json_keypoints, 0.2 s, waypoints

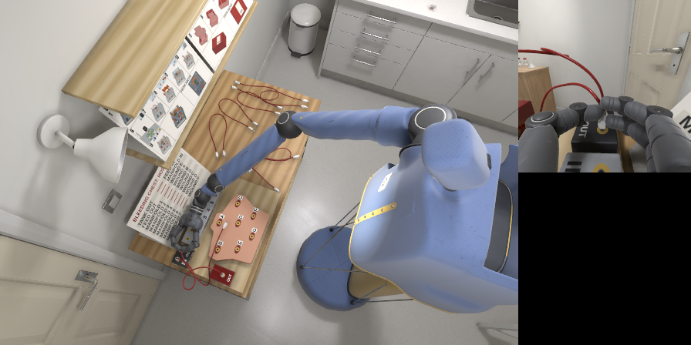R 818 344 917, 0 99 -15, 100 -1 -3, 0, tips 0 -13 159, 15 3 160, -15 12 162. Base. Camera 389 439 2438, 14 -35 -93, -93 -37 0
{"arm": {"points": [818.2, 225.1, 935.5, 808.3, 343.8, 917.7, 828.3, 343.7, 917.1], "thumb": [0.0, -13.4, 159.1], "index": [15.2, 2.6, 160.1], "middle": [-15.2, 11.9, 161.7]}, "base": [0.0, 0.0, 0.000]}

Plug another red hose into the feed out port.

{"arm": {"points": [815.8, 222.0, 925.5, 805.9, 340.6, 907.2, 825.9, 340.5, 906.4], "thumb": [0.0, -1.4, 151.5], "index": [15.2, -6.2, 154.6], "middle": [-15.2, -0.3, 155.0]}, "base": [-0.1, 0.1, 0.000]}
